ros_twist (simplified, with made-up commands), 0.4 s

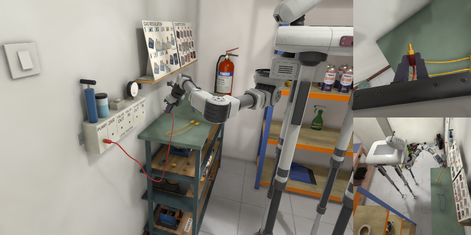R 748 29 935, 47 -14 -87, -28 -96 0, 15. Base. Camera 212 1122 1392, 37 -85 -38, -91 -41 1

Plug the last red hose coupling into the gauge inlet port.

twist: {linear: {x: -0.041, y: 0.221, z: 0.061}, angular: {x: 0.00, y: 0.00, z: 0.44}}
gripper: {position: 0.000}
cmd_vel: {linear: {x: 0.000, y: 0.000}, angular: {z: 0.000}}
